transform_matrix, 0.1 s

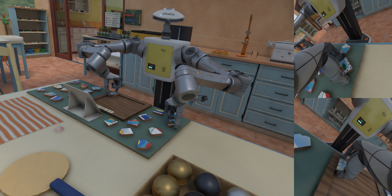R 494 -66 37, -10 4 -99, -99 5 10, 26, tips 13 19 134, 17 76 135, 7 47 72, -11 45 64. L 534 369 26, -1 -1 -100, 67 74 -2, 45, tips 12 -8 134, 16 -92 135, 6 -47 80, -11 -43 72. Base. Camera 1250 690 444, -77 -52 -37, -58 81 8
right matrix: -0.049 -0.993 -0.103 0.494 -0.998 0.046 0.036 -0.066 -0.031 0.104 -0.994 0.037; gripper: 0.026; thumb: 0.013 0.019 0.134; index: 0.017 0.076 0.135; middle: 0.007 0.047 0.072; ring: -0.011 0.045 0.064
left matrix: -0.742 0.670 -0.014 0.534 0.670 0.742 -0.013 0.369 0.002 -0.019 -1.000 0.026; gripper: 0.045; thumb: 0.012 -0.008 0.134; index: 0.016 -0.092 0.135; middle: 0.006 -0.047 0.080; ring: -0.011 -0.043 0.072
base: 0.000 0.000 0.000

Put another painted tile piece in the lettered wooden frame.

right matrix: -0.049 -0.994 -0.103 0.494 -0.998 0.046 0.036 -0.066 -0.031 0.104 -0.994 0.038; thumb: 0.013 0.018 0.134; index: 0.017 0.077 0.135
left matrix: -0.742 0.670 -0.016 0.534 0.670 0.742 -0.014 0.369 0.002 -0.021 -1.000 0.026; gripper: 0.040; thumb: 0.013 -0.011 0.134; index: 0.016 -0.088 0.135; ring: -0.011 -0.044 0.072
